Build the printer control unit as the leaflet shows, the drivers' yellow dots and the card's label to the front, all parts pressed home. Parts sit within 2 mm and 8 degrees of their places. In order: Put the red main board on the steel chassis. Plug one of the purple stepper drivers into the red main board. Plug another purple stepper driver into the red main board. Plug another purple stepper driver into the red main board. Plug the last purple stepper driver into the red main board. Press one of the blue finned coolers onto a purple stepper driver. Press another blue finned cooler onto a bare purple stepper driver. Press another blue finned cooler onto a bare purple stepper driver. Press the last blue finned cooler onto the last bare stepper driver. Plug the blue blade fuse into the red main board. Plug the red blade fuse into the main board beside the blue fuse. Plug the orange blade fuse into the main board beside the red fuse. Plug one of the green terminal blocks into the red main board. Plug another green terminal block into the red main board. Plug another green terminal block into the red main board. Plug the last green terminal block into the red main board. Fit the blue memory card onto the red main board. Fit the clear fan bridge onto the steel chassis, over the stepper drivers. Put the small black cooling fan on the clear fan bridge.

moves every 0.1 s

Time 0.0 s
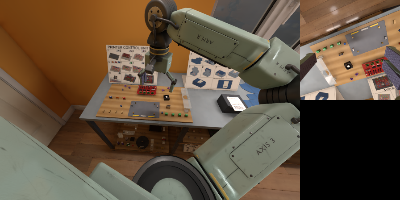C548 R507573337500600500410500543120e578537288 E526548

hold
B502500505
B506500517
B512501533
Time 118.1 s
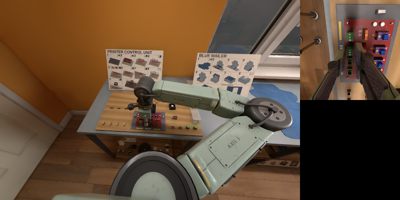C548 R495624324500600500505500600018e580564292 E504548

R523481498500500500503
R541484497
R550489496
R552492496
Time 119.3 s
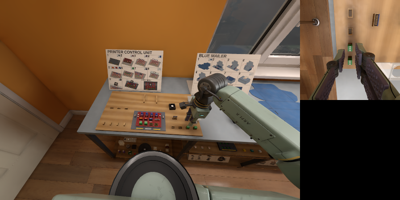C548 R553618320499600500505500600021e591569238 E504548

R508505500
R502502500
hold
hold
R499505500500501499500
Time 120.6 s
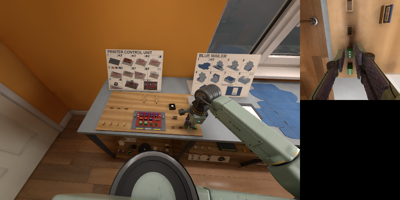C548 R555631320500600500507500600021e591575237 E504548

hold
hold
R501500500500500500479
hold
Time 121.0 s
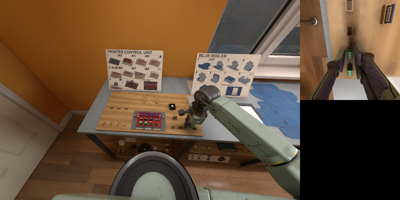C548 R555631320500600500507500600016e591575237 E504548

R500500500
hold
hold
hold
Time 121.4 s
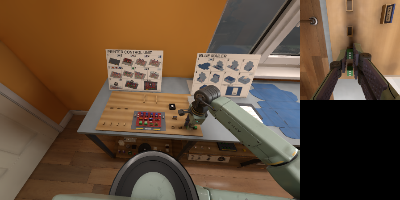C548 R555631320500600500507500600012e591575237 E504548

R500498500
R500491500
R497484500
R482481501
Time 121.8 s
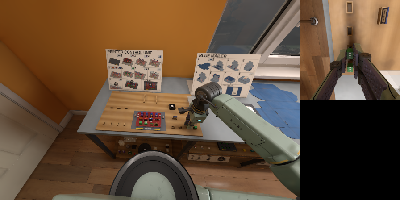C548 R554627320500600500507500600011e591573237 E504548

R466483503
R457487503
R453492503
R451495504
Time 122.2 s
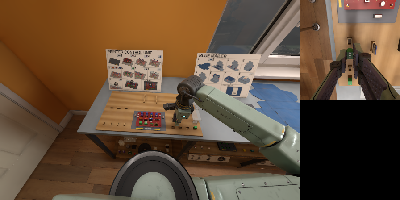C548 R534621321501600500507500600011e591567250 E504548

R451497504
R450498503
R452499503500499501500
R454501504
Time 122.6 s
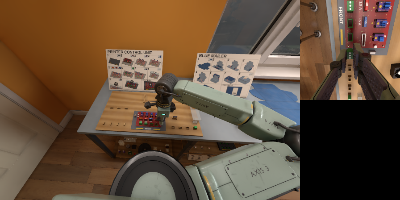C548 R512620323501600500506500600011e588562270 E504548

R459504503
R472507502
R484508501
R493505501
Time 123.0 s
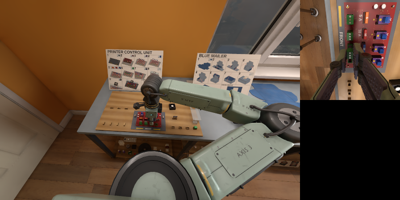C548 R502623323500600500506500600011e583561284 E504548

R498501500
hold
hold
R500505500
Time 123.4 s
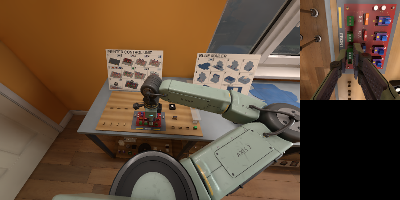C548 R501623323500600500506500600011e583561284 E504548

R500509500
R500510500
R500508500
R500508500
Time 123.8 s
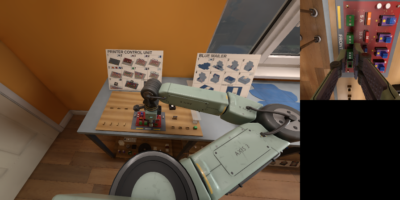C548 R501627323500600500506500600011e583563285 E504548

R500508500e499506502
R500509500e499506502
R500508500e500505501
Re501505500
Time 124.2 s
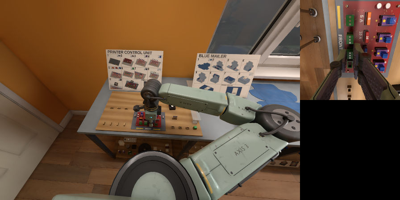C548 R501628324500600500506500600011e583564285 E504548

hold
hold
R500503500
R499499500
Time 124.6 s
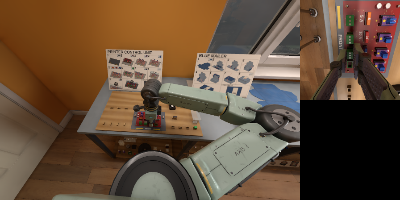C548 R501627323500600500506500600011e583564285 E504548

R499498500
hold
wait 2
R500500500
R500501500500500500510
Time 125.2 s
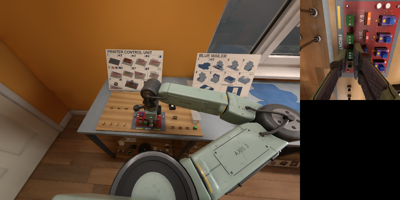C548 R501627323500600500506500600011e583563285 E504548

R500501500500500500506
hold
hold
R500498500
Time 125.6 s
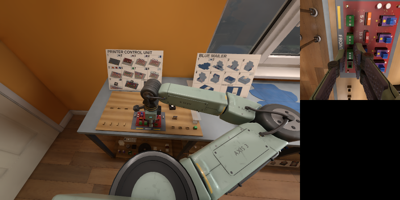C548 R501627323500600500506500600018e583563285 E504548

R500491500
R504484500
R519483499
R535485498500501500503
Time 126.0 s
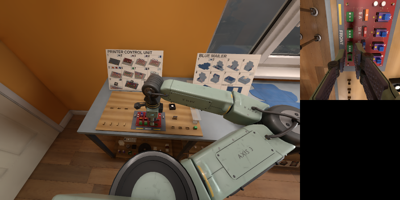C548 R505622323500600500506500600018e584561281 E504548

R545487497
R547491496
R547494496
R548495497
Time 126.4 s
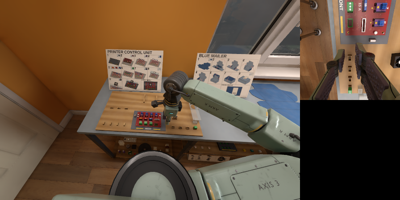C548 R525617322500600500507500600021e590564259 E504548

R548497497
R549498497
R549499497
R547501497
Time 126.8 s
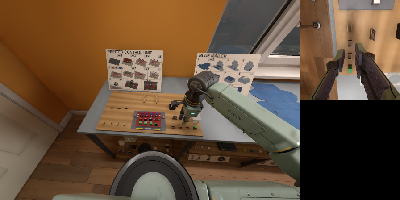C548 R546616320500600500507500600021e591568243 E504548

R545503497
R538505497e496491480
R528507498e496487486
R516507499
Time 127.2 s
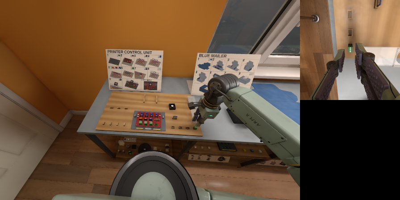C548 R563618319500600500507500600021e590566233 E504548

R507504500
hold
hold
hold
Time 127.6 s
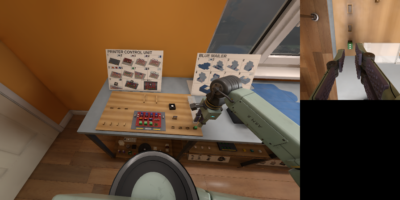C548 R565619319500600500507500600021e590567233 E504548

R500506500
R500511500500501500500
R500514500
R500514500
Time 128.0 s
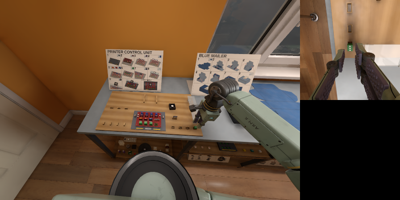C548 R565622319500600500508500600021e590568233 E504548

R500514500
R500514500
R500514500
R500512500
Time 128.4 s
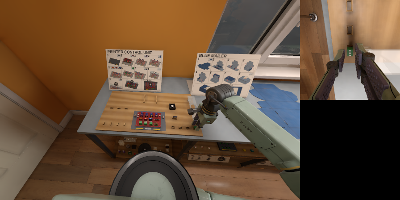C548 R565629319500600500508500600021e590571232 E504548

R500507500
hold
hold
R500500500500500500479
hold
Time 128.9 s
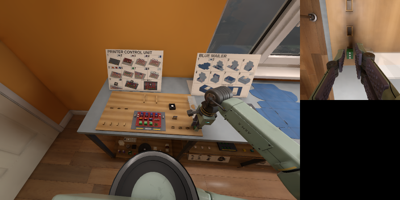C548 R565631319500600500508500600021e590572232 E504548

hold
hold
hold
hold
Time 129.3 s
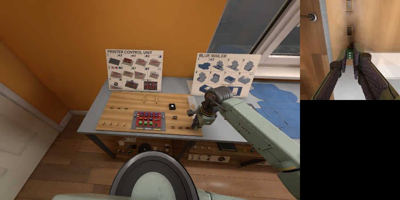C548 R565631319500600500508500600012e590572232 E504548

R500498500
R500490500
R497480500
R485472501
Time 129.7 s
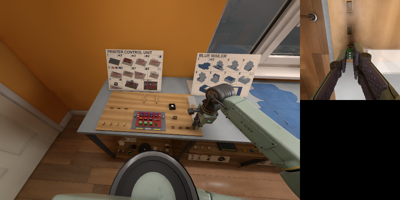C548 R565628319501600500508500600011e590570232 E504548

R471471502
R458479503
R451489504
R447496504
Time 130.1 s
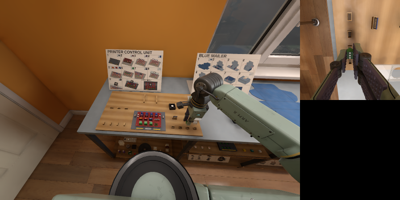C548 R551617320501600500508500600011e590563241 E504548

R447500504500499501500
R445503504
R446505504
R450508504
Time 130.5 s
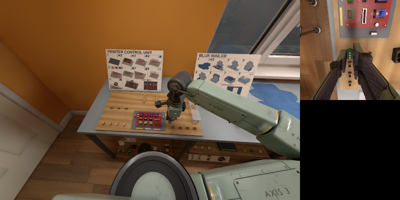C548 R524618322501600500507500600011e589558260 E504548

R456510503
R467511502
R481511501
R492506501
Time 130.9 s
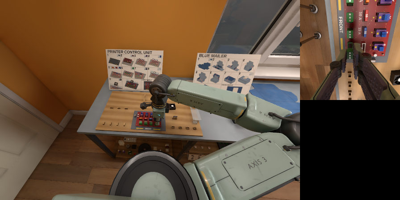C548 R509623323501600500507500600011e586557275 E504548

hold
R500500500
hold
hold
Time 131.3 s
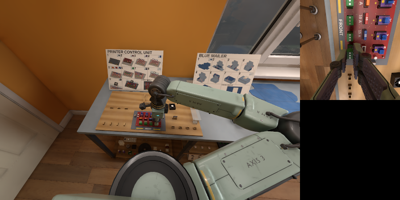C548 R509623323500600500507500600011e586557275 E504548

R500502500
R500503501
R499506501
R499508500
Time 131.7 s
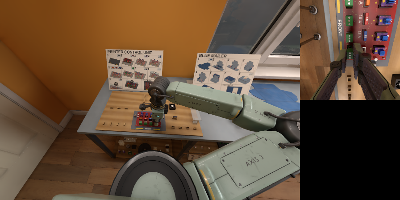C548 R509625323500600500507500600011e585558276 E504548

R500508499
R500508500
R500508500
R500508500
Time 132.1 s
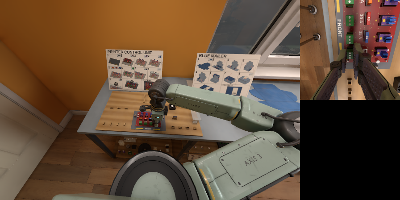C548 R509627323500600500507500600011e586559276 E504548

R500508500
hold
hold
R500503500
R499499500
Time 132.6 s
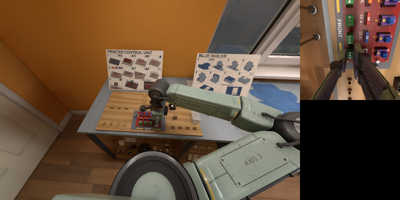C548 R509627323500600500507500600011e586559276 E504548

R499498500
hold
hold
hold
R500500500
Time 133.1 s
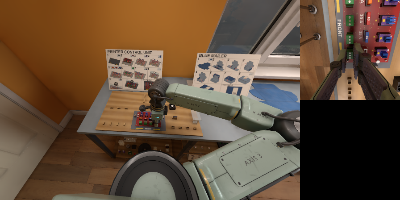C548 R509627323501600500507500600011e585559276 E504548

R500501500500500500510
R500501500500500500506
hold
hold
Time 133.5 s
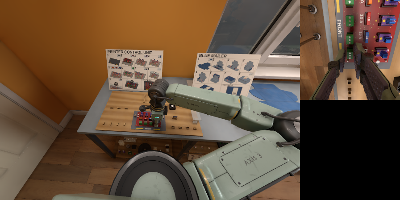C548 R509627323501600500507500600018e585559276 E504548

R500499500
R500492500
R504484502500500500496
R519483508
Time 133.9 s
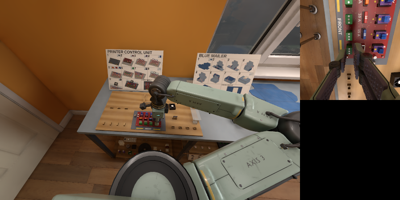C548 R510622324500600500507500600014e586557275 E504548

R534487515
R542492518
R543497519
R541502518
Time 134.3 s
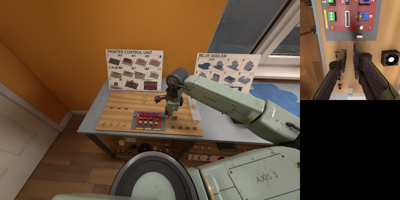C548 R528619332500600500507500600014e588559265 E504548

R537507516
R526510511
R513510505
R504507502
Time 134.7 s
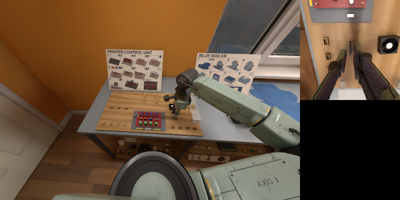C548 R538623336500600500507500600014e590562262 E504548

hold
hold
R500500500
hold
R501504500
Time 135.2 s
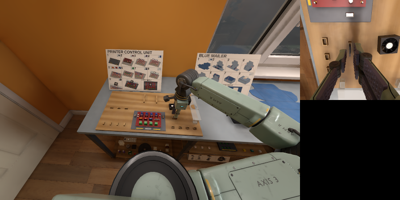C548 R538624336501600500507500600014e590562262 E504548

R501508500
R500510500500500501500
R500510500e501509500
R500510500e502510499
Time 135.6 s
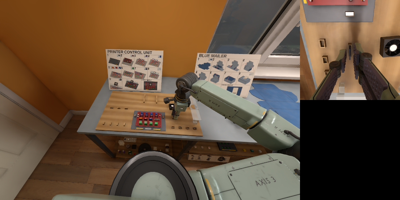C548 R538628336500600500507500600014e590565262 E504548

R500509500
hold
hold
R500500500500500500486
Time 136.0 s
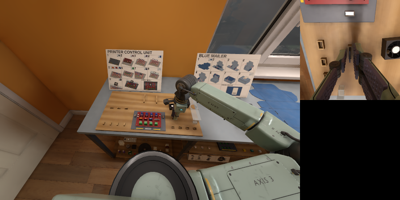C548 R538630336500600500507500600014e590567262 E504548

hold
hold
hold
hold
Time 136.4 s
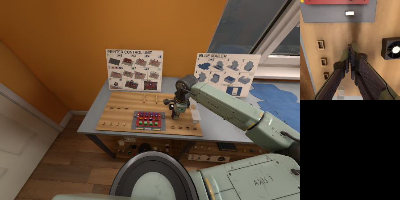C548 R538630336500600500507500600002e590567262 E504548

hold
hold
hold
R500498500
R500491500
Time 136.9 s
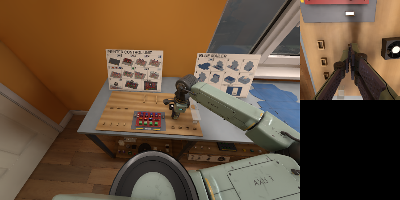C548 R538630336500600500507500600001e590567262 E504548

R498482499
R488473497
R476469495
R464478493
